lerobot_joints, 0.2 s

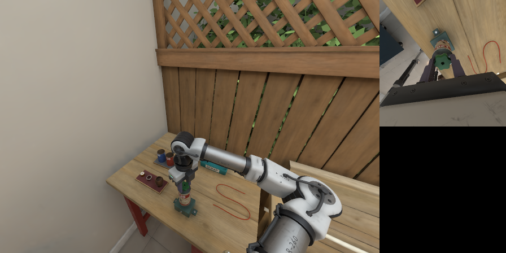R joints 56 91 -77 131 -81 99 -152, 594 53 164, 0 0 -100, 74 -68 0, 37. Torso joints 633. Base. Camera 261 7 649, 86 6 -51, 7 -100 0
{"j1.pos": 56.3, "j2.pos": 90.7, "j3.pos": -77.5, "j4.pos": 130.6, "j5.pos": -81.3, "j6.pos": 98.9, "j7.pos": -152.5, "grip.pos": 33, "t1.pos": 632.9, "forward.pos": 0.0, "left.pos": 0.0, "turn_left.pos": 0.0}

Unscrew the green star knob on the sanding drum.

{"j1.pos": 56.3, "j2.pos": 90.9, "j3.pos": -77.2, "j4.pos": 130.4, "j5.pos": -80.9, "j6.pos": 99.0, "j7.pos": -152.3, "grip.pos": 45, "t1.pos": 633.1, "forward.pos": 0.1, "left.pos": 0.0, "turn_left.pos": 0.0}
